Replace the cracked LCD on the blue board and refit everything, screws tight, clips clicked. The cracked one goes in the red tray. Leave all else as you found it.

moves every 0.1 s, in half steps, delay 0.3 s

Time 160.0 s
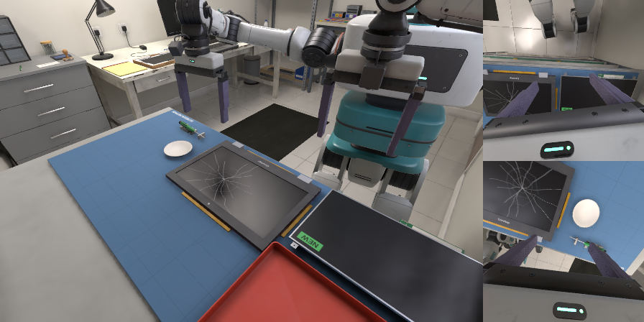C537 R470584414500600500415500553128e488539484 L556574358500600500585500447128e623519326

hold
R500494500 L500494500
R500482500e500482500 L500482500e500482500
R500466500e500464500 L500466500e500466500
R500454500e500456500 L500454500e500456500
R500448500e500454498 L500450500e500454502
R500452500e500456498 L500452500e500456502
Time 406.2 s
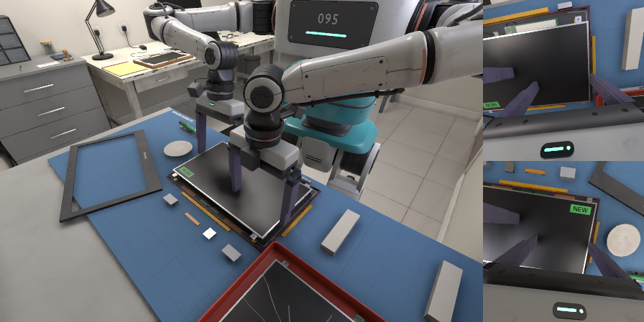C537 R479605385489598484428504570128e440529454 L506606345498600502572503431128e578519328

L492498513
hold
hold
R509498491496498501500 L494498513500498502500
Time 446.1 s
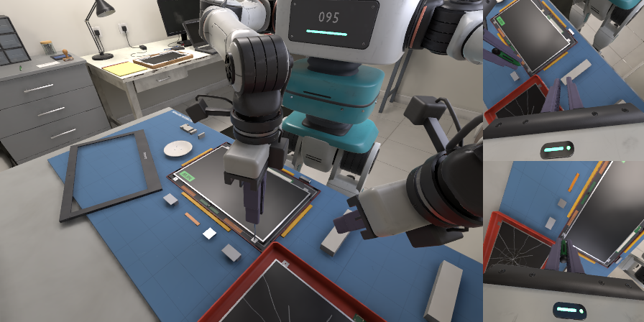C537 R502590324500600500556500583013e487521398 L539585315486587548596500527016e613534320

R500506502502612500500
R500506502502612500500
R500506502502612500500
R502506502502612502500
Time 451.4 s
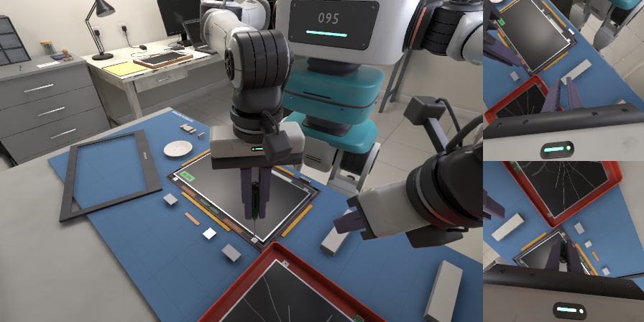C537 R502589324500600500400500494013e487522398 L539585315486587548596500527016e613534320

R500506498500608500500
R500506500500612500500
R498506500500612500500
R498506500500612500500
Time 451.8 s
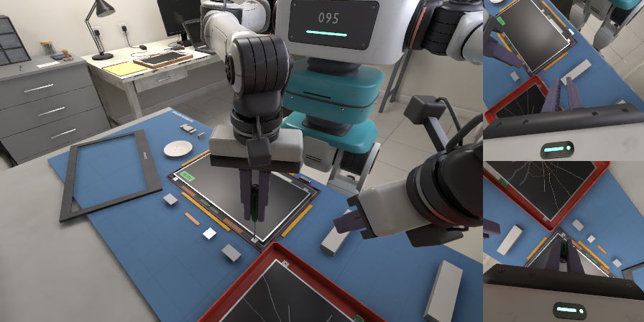C537 R502590324500600501407500537013e488522397 L539585315486587548596500527016e613534320

R498506500500612500500
R498506500500612502500e500490502
R498506500500612502500
R500506502500612502500
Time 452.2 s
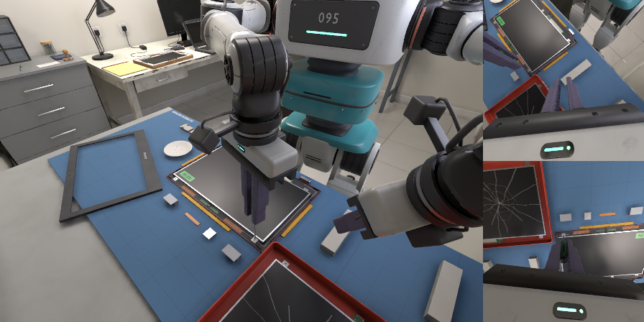C537 R502590324500600500465500594013e487522398 L539585315486587548596500527016e613534320

R498506502500612500500
R498506502500614500500
R500506502502614500500
R500506502502612502500
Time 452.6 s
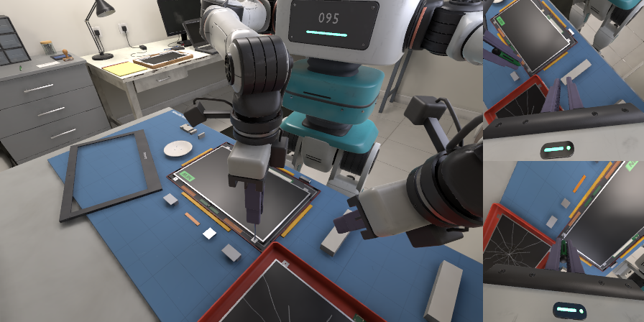C537 R502590324500600500546500589013e487520398 L539585315486587548596500527016e613534320

R500506502502612502500
R500506502502612500500
R500506502500612500500
R502506502500612500500
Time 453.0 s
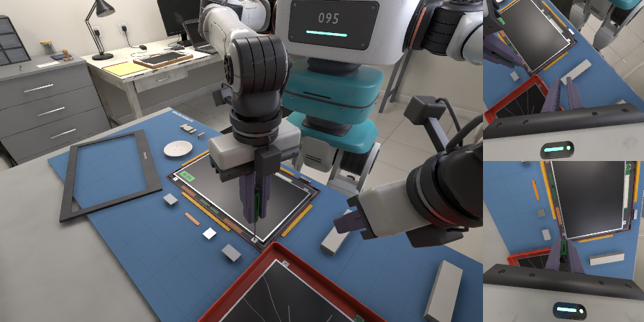C537 R502590324500600500597500525013e487520398 L539585315486587548596500527016e613534320

R502506502502612500500
R502506502502612500500
R502506502502612500500
R502506502500612500500
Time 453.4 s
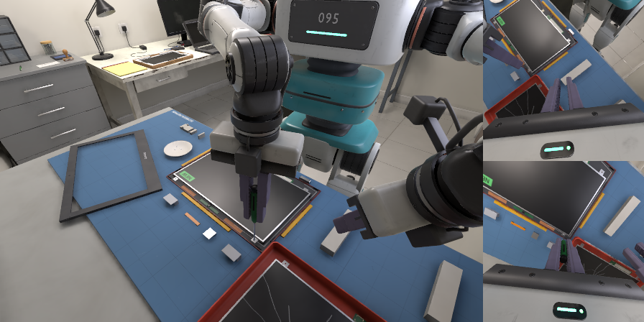C537 R502590324500600499583500445013e488519398 L539585315486587548596500527016e613534320

R502506500500612498500
R502506500500612498500
R500506500502612500500
R500504500502612500500
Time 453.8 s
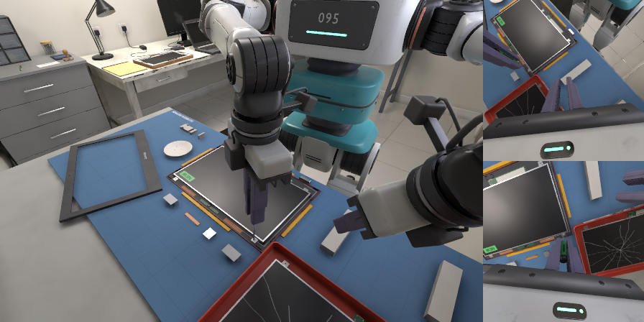C537 R502590324499600500515500401013e488518398 L539585315486587548596500527016e613534320

R500504500500612500500
R500504500500604500500
R500504500500566500500
R500504500500526500500
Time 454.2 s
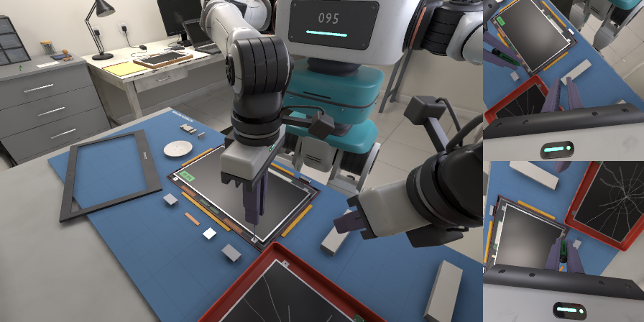C537 R502591324500600500436500423013e489518398 L539585315486587548596500527016e613534320

hold
hold
R500498500
R500492500500492500500
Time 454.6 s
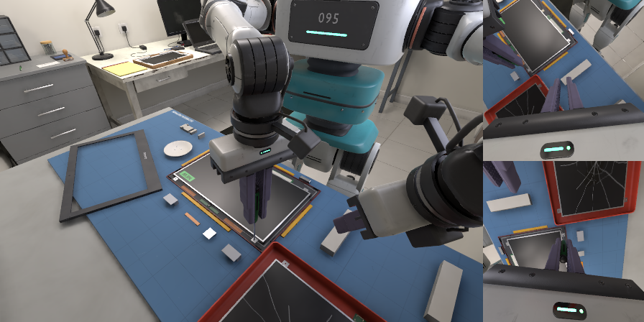C537 R502591324500600500411500454013e489517398 L539585315486587548596500527016e613534320

R502490500500454500500
R502494502500412500500
R500500502500394500500
R500500500500390500500
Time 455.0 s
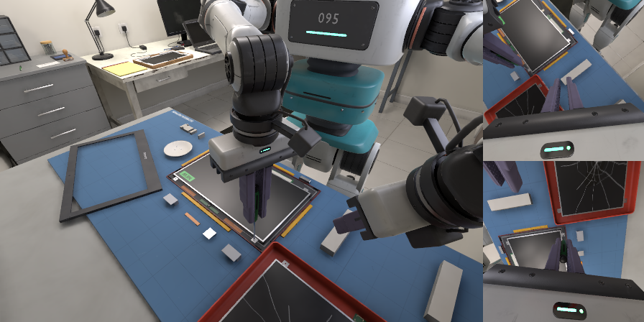C537 R502589324500600500419500441013e488517398 L539585315486587548596500527016e613534320

R500500500500390500500
R500500500500390500500
R500500500500390500500
R500500500500390500500
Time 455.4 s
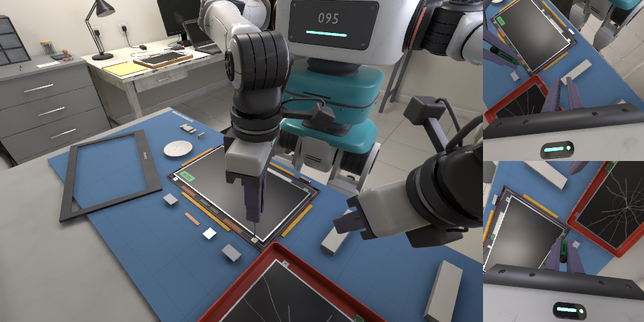C537 R502589324500600500487500401013e488518398 L539585315486587548596500527016e613534320

R500500500500388500500
R498500500500388500500
R498500500500390500500
R498500500500390500500
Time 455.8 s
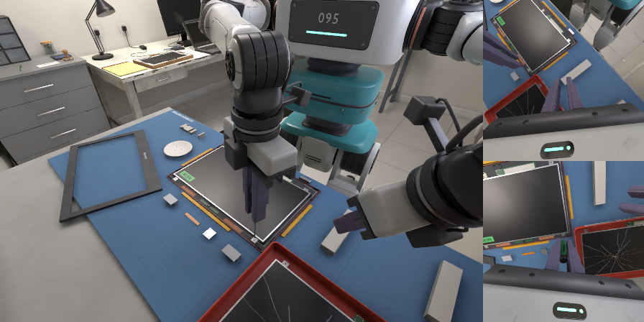C537 R502589324500600500565500424013e488519398 L539585315486587548596500527016e613534320

R500500500500390500500
R500500500500390500500
R500500500500390500500
R500500500500390500500
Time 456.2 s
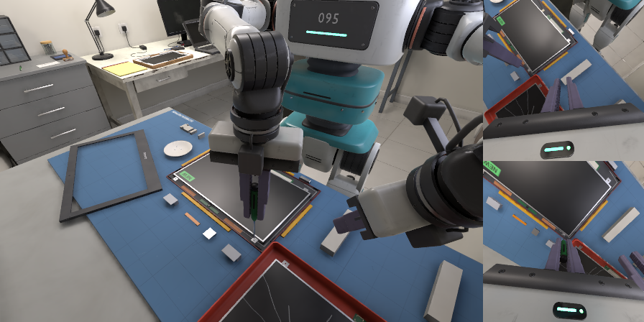C537 R502589324500600500600500497013e487520398 L539585315486587548596500527016e613534320

R500500500502390500500
R500500500502388500500
R500500500500388498500
R498500498500390498500
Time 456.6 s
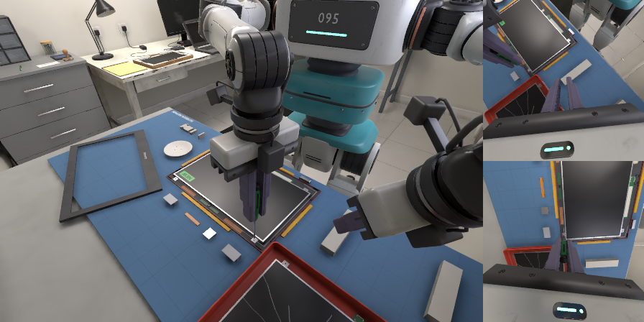C537 R502589324499600500570500572013e487520398 L539585315486587548596500527016e613534320

R500500498500390500500
R502500500500390500500
R500500500500390500500
R498500500500390500500
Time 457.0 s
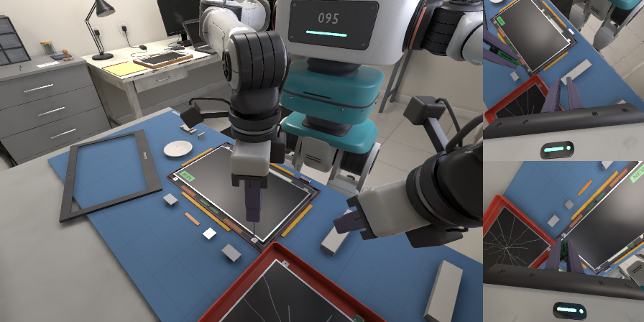C537 R502589324500600500494500600013e487521398 L539585315486587548596500527016e613534320

R500500500500390500500
R502500500500388500500
R502500500500388500500
R502500500500398500500
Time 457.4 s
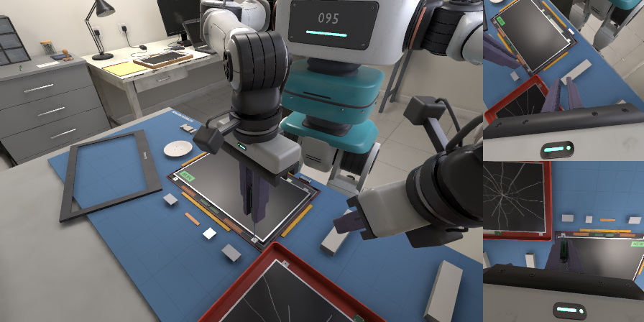C537 R502589324500600500422500563013e487522398 L539585315486587548596500527016e613534320

R500500500500436500500
hold
hold
R500500500500500500500
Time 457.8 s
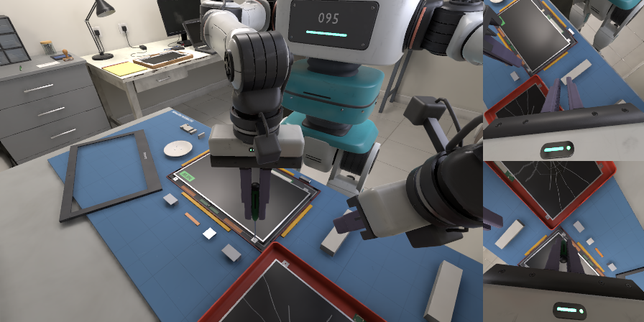C537 R502589324500600500400500498013e487522398 L539585315486587548596500527016e613534320

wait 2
R498506500
R498512500500506500500
R498510500500544500500
R500504500500586502500
R500504500500604502500
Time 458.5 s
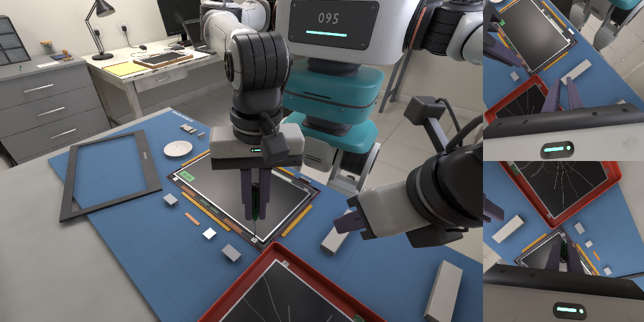C537 R502590324500600500400500497013e487523398 L539585315486587548596500527016e613534320

R498504500500608500500
R498504500500610498500
R498504500500610500500
R500504502500608500500e500492498
